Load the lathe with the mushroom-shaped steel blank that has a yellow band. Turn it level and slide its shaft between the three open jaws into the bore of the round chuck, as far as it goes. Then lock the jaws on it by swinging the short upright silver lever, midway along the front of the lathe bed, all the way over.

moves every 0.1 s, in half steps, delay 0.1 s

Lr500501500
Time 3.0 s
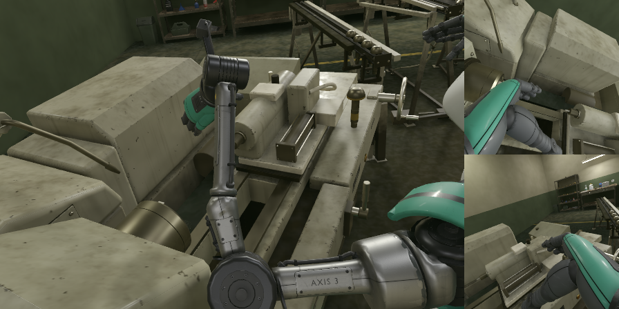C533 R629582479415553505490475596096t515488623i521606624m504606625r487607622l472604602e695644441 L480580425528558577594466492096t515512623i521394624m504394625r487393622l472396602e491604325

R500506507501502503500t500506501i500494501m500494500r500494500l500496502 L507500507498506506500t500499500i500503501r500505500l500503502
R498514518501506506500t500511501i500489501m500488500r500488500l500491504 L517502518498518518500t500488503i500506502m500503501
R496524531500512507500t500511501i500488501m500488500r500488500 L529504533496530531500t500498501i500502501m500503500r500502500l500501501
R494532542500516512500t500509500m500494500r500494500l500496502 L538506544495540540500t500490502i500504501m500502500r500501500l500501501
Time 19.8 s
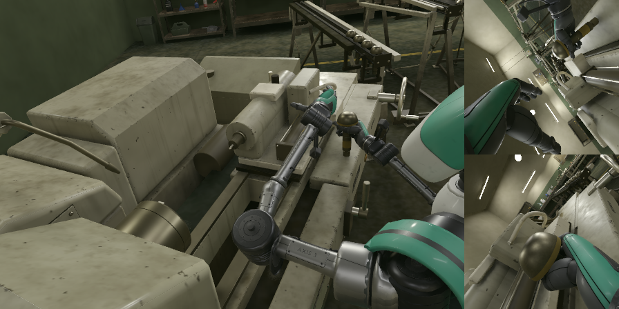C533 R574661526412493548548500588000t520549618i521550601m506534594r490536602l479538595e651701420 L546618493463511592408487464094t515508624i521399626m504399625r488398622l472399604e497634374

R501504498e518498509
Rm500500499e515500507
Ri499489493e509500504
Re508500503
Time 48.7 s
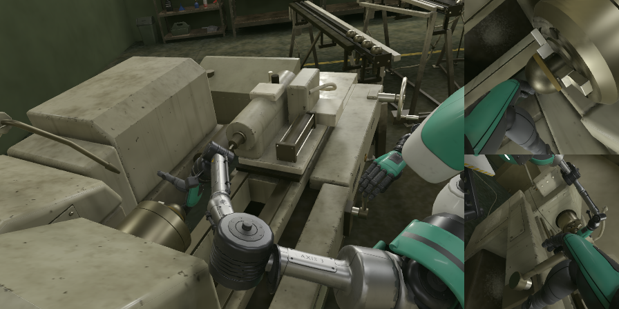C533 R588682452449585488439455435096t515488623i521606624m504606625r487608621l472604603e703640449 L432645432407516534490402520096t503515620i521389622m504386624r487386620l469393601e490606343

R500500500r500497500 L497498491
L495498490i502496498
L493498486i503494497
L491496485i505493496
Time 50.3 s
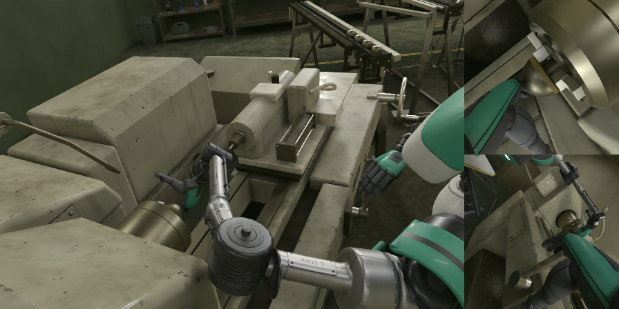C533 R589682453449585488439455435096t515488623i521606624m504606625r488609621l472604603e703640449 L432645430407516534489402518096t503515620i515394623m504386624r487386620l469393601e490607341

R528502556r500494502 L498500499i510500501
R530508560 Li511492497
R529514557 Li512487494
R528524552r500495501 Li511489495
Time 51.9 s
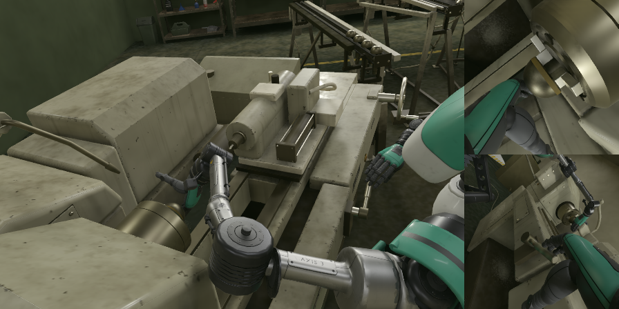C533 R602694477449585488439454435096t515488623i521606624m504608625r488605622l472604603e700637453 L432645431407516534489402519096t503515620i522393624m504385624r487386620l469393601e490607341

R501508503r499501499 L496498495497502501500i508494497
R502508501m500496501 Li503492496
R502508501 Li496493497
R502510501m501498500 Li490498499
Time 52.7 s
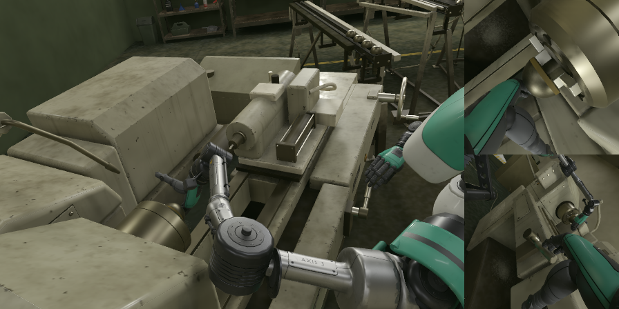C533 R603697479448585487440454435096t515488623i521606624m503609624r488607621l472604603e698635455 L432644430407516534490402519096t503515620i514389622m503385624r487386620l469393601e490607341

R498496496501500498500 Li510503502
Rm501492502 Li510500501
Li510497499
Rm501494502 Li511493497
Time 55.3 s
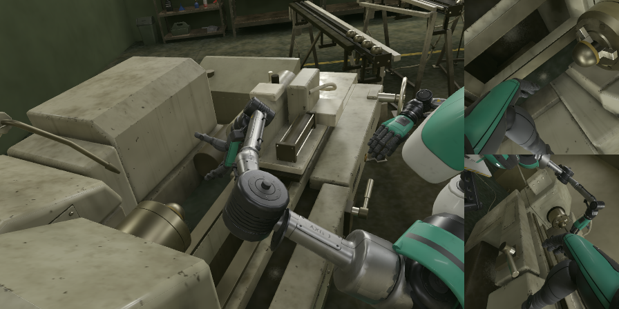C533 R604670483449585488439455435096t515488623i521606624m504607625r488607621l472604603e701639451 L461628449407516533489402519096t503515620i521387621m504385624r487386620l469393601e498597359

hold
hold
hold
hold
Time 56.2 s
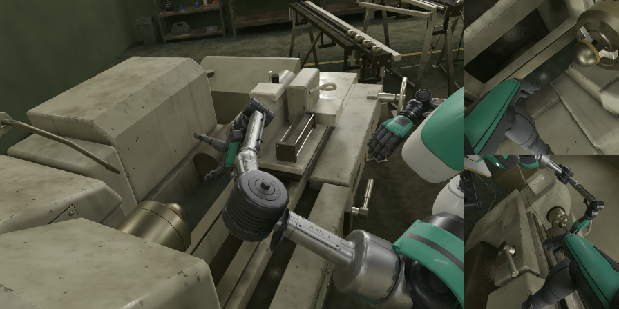C533 R604670483449585488439455435096t515488623i521606624m504607625r488607621l472604603e701638451 L460628449407516534490402519096t503515620i521387621m504385624r487386620l469393601e498597359

hold
hold
hold
hold
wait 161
done
